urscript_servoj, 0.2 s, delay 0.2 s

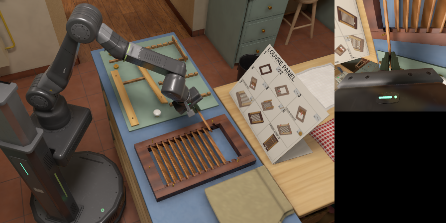R joints 81 41 71 26 44 45, 174 -639 991, 37 -38 -85, -52 67 -52, 5. Torso joints 451. Base. Camera -695 -747 2001, 62 17 -76, 27 -96 0
servoj([1.4079, 0.7194, 1.2319, 0.4513, 0.7723, 0.7925])
rq_move(244)
set_torso([0.451])
set_base([0.000, 0.000, 0.0000])

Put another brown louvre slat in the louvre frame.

servoj([1.5969, 0.7967, 1.1047, 0.6238, 0.8430, 0.5309])
rq_move(255)
set_base([0.000, 0.000, 0.0001])
